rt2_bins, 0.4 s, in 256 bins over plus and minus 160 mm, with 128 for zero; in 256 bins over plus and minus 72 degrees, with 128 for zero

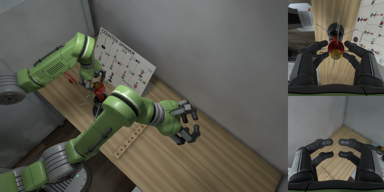R 549 -567 1400, 47 -67 -58, -82 -57 0, 11, tips 19 -14 130, 18 14 130, -18 14 131, -18 -14 131. L 577 -121 1157, 1 0 -100, 100 -5 1, 41, tips 18 29 147, 18 -28 147, -18 -28 147, -18 28 146. Base. Camera 306 -495 1938, 40 17 -90, 54 -84 8

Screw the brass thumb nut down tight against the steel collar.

0 128 128 128 128 128 128 232 128 128 128 128 128 128 128 128 128 128 128 128 118 123 128 128 128 211 172 128 128 128 128 128 128 128 128 128 128 128 128 128 128 128
